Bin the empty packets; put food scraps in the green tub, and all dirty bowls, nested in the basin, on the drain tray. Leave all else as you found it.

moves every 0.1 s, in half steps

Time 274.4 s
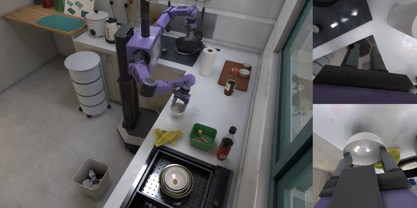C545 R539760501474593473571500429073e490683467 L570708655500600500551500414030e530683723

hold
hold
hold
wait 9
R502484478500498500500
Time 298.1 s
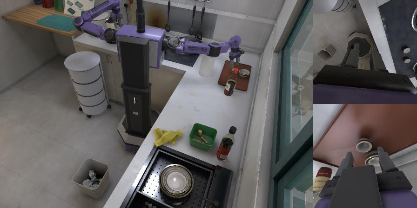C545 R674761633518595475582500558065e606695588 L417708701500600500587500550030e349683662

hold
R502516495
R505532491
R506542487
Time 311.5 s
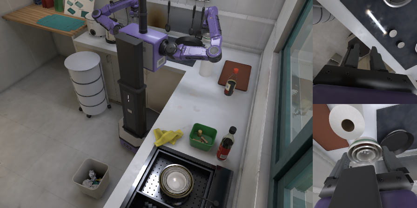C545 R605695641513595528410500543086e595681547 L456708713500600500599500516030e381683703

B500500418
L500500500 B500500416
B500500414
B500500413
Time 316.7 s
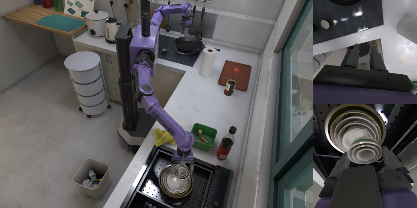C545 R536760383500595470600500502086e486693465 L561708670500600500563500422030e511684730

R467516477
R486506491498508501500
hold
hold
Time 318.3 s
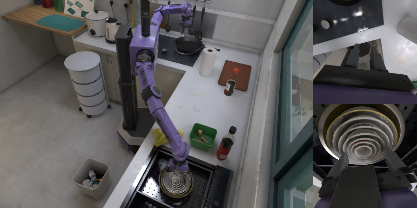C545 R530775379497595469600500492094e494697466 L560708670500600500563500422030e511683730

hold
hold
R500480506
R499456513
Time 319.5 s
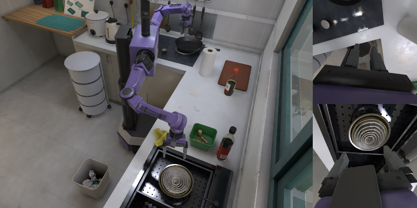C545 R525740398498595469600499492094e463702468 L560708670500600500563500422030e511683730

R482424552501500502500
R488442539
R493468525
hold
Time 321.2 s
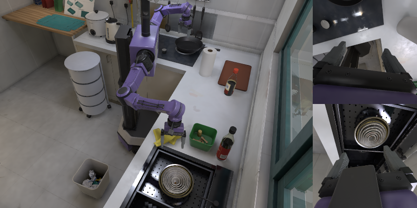C545 R523731405498595469600500492094e458702469 L560708670500600500563500422094e511683730

hold
hold
hold
hold
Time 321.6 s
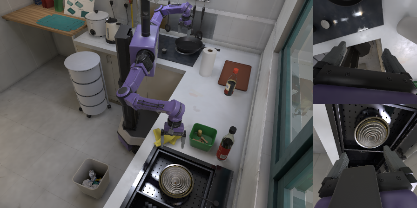C545 R523731405498595469600500492094e458702469 L560708670500600500563500422094e511683730

done
